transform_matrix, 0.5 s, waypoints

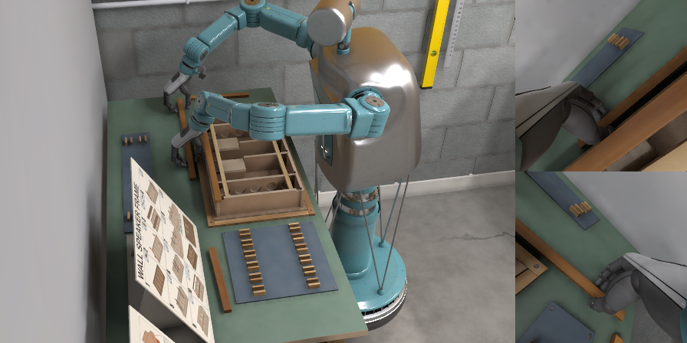R 586 -293 15, -18 0 -98, 98 0 -18, 27, tips 15 26 125, 21 67 125, 4 68 126. L 586 26 16, -18 -1 -98, -98 0 18, 27, tips 15 -26 124, 21 -68 125, 5 -68 125. Base. Camera 679 1633 1197, -15 -78 -61, -98 19 1
right matrix: -0.004 0.984 -0.179 0.586 1.000 0.005 0.004 -0.293 0.005 -0.179 -0.984 0.015; gripper: 0.027; thumb: 0.015 0.026 0.125; index: 0.021 0.067 0.125; middle: 0.004 0.068 0.126
left matrix: 0.002 -0.984 -0.180 0.586 -1.000 0.000 -0.008 0.026 0.008 0.180 -0.984 0.016; gripper: 0.027; thumb: 0.015 -0.026 0.124; index: 0.021 -0.068 0.125; middle: 0.005 -0.068 0.125
base: 0.000 0.000 0.000

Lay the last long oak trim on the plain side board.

right matrix: 0.002 1.000 -0.003 0.610 1.000 -0.002 0.005 -0.293 0.005 -0.003 -1.000 0.008; thumb: 0.015 0.025 0.125; middle: 0.004 0.068 0.125
left matrix: -0.001 -1.000 -0.005 0.610 -1.000 0.001 -0.005 0.025 0.005 0.005 -1.000 0.008
